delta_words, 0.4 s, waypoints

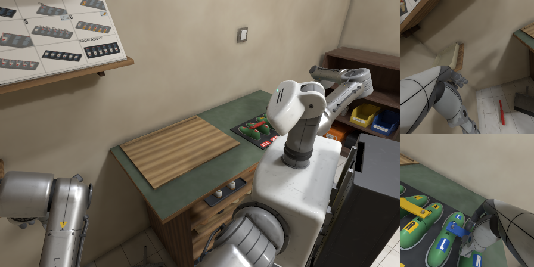R 560 676 1295, -18 98 -3, -57 -7 82, 5, tips 17 36 123, 18 66 124, 7 48 68, -11 47 60. L -395 511 353, 0 100 0, 84 0 -54, 104, tips 9 10 133, 25 -112 135, 7 -113 135, -11 -113 131. Base. Camera 761, -1 56 83, 100 3 0

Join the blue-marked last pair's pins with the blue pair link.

R up 8 open 3t500498500i500502500m500500501r500500501 L right 0 tipaway 0 B500500500
